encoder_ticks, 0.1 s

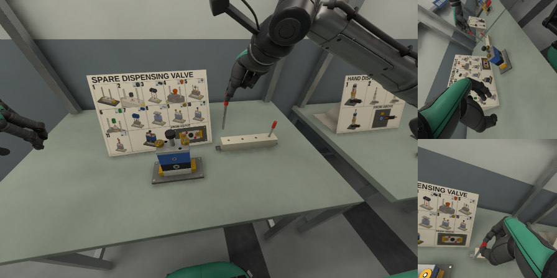R joints 98 52 -65 120 65 -92 87, 509 -124 271, 11 29 -95, 95 -32 2, 1, tips 16 35 124, 17 57 125, 6 45 63, -10 43 56, -22 42 51. L joints 21 59 26 119 94 -101 -46, 411 350 227, 26 12 -96, -36 93 1, 39, tips 16 -20 124, 24 -74 126, 6 -74 125, -10 -40 66, -22 -39 59. Torso joints 219. Base. Head -8 35. Camera 154 -13 453, 71 -12 -69, -14 -99 2
3164,2641,1310,3416,2787,1002,3038,1,16,35,124,17,57,125,6,45,63,-10,43,56,-22,42,51,2286,2719,2343,3406,3114,904,1521,39,16,-20,124,24,-74,126,6,-74,125,-10,-40,66,-22,-39,59,219,0,0,2048,1954,2449

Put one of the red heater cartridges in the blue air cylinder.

3216,2547,1301,3408,2810,939,3103,0,18,49,119,19,43,120,6,45,62,-10,42,56,-21,42,51,2284,2718,2343,3405,3113,904,1520,39,15,-20,124,24,-74,126,5,-73,125,-10,-40,66,-21,-39,59,220,0,0,2048,1954,2448
